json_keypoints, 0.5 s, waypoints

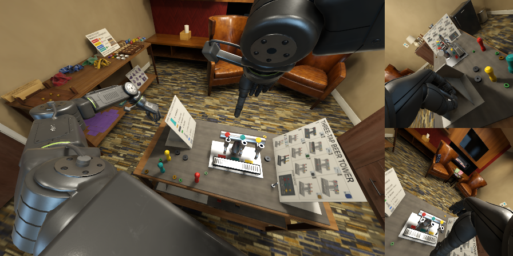R 407 57 569, 0 0 -100, 100 0 0, 81, tips 13 -10 103, 18 89 104, 3 90 105, -11 90 102, -24 88 86. L 457 478 237, 0 0 -100, -43 90 0, 9, tips 12 -27 104, 20 -48 106, 5 -49 106, -8 -35 48, -18 -35 43. Base. Camera 120 41 774, 56 31 -77, 49 -87 0
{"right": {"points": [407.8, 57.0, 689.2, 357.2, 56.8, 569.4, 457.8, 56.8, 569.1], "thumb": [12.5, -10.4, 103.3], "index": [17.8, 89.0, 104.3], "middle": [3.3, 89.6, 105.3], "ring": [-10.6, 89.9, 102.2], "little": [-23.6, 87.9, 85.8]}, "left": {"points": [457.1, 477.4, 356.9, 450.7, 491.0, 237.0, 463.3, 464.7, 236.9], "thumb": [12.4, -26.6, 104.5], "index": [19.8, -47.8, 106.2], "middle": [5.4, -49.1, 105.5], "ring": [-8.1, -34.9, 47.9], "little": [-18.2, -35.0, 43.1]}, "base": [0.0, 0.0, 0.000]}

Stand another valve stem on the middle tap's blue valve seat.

{"right": {"points": [407.8, 56.8, 689.3, 357.3, 56.6, 569.3, 457.9, 56.5, 569.2]}, "left": {"points": [497.8, 376.1, 439.5, 493.1, 385.0, 319.5, 502.7, 367.4, 319.5], "thumb": [13.3, -38.7, 101.0], "index": [18.3, -40.7, 103.8], "middle": [4.9, -43.3, 103.4], "ring": [-8.2, -35.0, 47.9], "little": [-18.0, -35.0, 43.0]}}
